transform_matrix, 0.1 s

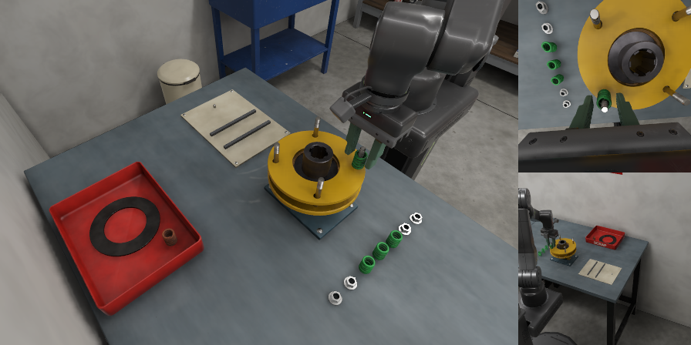R 440 111 149, 0 0 -100, -1 -100 0, 36. Base. Camera 843 299 581, -41 -49 -77, -76 65 -1
matrix: 1.000 -0.011 0.001 0.440 -0.011 -1.000 -0.005 0.111 0.001 0.005 -1.000 0.149; gripper: 0.036
base: 0.000 0.000 0.000

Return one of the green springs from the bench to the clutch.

matrix: 1.000 -0.011 0.001 0.443 -0.011 -1.000 -0.005 0.115 0.001 0.005 -1.000 0.181
